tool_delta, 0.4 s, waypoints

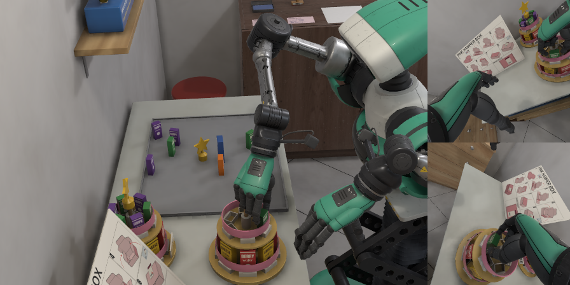R 58 849 936, 0 100 3, -44 2 -90, 19, tips 20 24 125, 18 72 125, 7 44 74, -10 41 66, -21 39 60. L 178 749 740, 0 100 0, 99 0 14, 96, tips 15 12 123, 21 -106 124, 4 -106 125, -13 -107 122, -28 -104 102. Base. Camera 1009, -3 57 82, 100 6 0

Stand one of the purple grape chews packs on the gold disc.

R500500498500500500502t495498499i499500500m500500500l500500500 L500501500500500500500 B500500500
